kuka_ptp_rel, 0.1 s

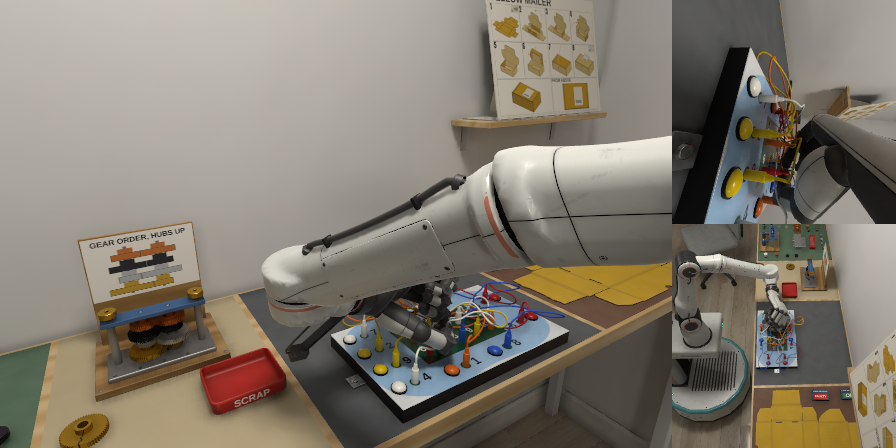R joints -18 7 112 -99 109 26, 490 -104 51, -47 -67 -57, 76 -63 12, 0, tips 24 55 154, 27 77 156, 9 61 101, -14 57 90, -30 55 81. Torso joints 296. Base. Camera 90 313 419, 84 -44 -31, -48 -88 -3

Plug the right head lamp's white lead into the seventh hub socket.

PTP_REL {A1 0.06, A2 0.02, A3 0.11, A4 0.04, A5 -0.14, A6 0.17}
SET_middle({middle_x 0.0, middle_y -0.6, middle_z -2.0})
SET_ring({ring_x 0.1, ring_y -0.1, ring_z -1.6})
SET_little({little_x 0.4, little_y 0.1, little_z -1.7})
